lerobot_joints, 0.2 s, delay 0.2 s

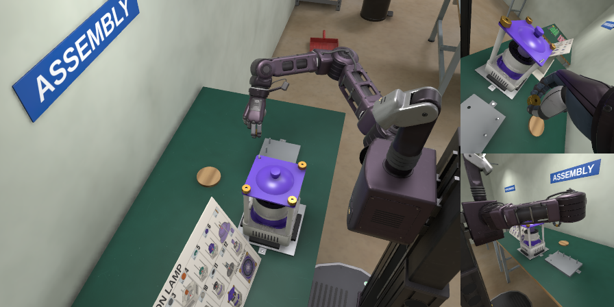R joints 104 63 -97 99 128 -75 -60, 444 -202 238, 0 0 -100, -4 100 0, 18, tips 12 24 104, 20 54 105, 6 55 105, -8 36 47, -18 35 43. Torso joints 645. Base. Camera 213 659 1124, 24 -62 -74, -95 -32 -3
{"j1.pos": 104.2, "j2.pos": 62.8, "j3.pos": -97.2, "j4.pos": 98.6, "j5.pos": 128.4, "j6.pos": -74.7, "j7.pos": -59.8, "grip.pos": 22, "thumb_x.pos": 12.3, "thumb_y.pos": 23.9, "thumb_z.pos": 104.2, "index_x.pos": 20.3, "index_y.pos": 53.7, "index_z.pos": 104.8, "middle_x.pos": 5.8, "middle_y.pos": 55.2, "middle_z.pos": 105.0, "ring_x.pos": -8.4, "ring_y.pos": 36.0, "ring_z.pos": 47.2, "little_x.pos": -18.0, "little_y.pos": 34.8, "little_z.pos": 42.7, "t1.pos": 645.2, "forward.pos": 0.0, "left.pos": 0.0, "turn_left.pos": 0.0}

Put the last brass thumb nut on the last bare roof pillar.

{"j1.pos": 111.0, "j2.pos": 53.0, "j3.pos": -98.1, "j4.pos": 102.2, "j5.pos": 135.7, "j6.pos": -76.0, "j7.pos": -59.4, "grip.pos": 4, "thumb_x.pos": 13.1, "thumb_y.pos": 37.2, "thumb_z.pos": 100.2, "index_x.pos": 19.3, "index_y.pos": 48.7, "index_z.pos": 103.6, "middle_x.pos": 5.4, "middle_y.pos": 48.0, "middle_z.pos": 102.5, "ring_x.pos": -8.6, "ring_y.pos": 35.4, "ring_z.pos": 46.9, "little_x.pos": -17.7, "little_y.pos": 34.8, "little_z.pos": 42.6, "t1.pos": 647.0, "forward.pos": -0.2, "left.pos": 0.1, "turn_left.pos": 0.0}
